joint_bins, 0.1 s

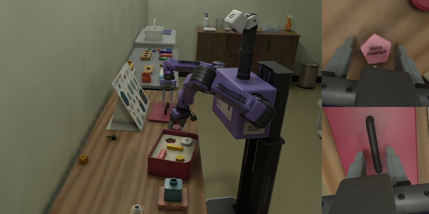R joints 110 116 77 129 -45 -109 -21, 326 -413 868, 9 28 -96, 94 -33 0, 36. L joints 123 -6 62 110 -69 -43 55, 328 -154 818, 13 -31 -94, -92 -40 1, 71. Torso joints 644. Base. Camera 724 1369 1617, -18 -90 -40, -98 19 3

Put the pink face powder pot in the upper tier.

128 128 128 128 128 128 128 98 127 128 129 127 128 126 128 114 128 128 128 128
